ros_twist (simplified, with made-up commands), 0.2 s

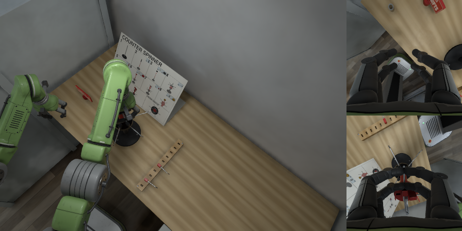R 598 5 1120, -9 -3 -100, -86 50 7, 0, tips 18 -7 130, 18 7 130, -18 7 130, -18 -7 130. L 485 314 986, 7 6 -100, 64 -77 0, 31, tips 18 24 147, 18 -23 147, -18 -24 147, -18 24 147. Base. Camera 354 -302 1938, 40 17 -90, 54 -84 8

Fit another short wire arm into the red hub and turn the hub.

right_twist: {linear: {x: -0.044, y: 0.037, z: -0.001}, angular: {x: 0.01, y: -0.01, z: -1.08}}
right_gripper: {position: 0.000}
right_thumb: {thumb_x: -0.002, thumb_y: 0.005, thumb_z: -0.003}
right_index: {index_x: 0.000, index_y: -0.008, index_z: -0.005}
right_middle: {middle_x: 0.000, middle_y: -0.008, middle_z: -0.005}
right_ring: {ring_x: 0.000, ring_y: 0.008, ring_z: -0.005}
left_twist: {linear: {x: 0.000, y: 0.000, z: 0.000}, angular: {x: 0.00, y: 0.00, z: 0.00}}
left_gripper: {position: 0.032}
left_thumb: {thumb_x: 0.000, thumb_y: 0.000, thumb_z: 0.000}
left_index: {index_x: 0.000, index_y: 0.000, index_z: 0.000}
left_middle: {middle_x: 0.000, middle_y: 0.000, middle_z: 0.000}
left_ring: {ring_x: 0.000, ring_y: 0.000, ring_z: 0.000}
cmd_vel: {linear: {x: 0.000, y: 0.000}, angular: {z: 0.00}}
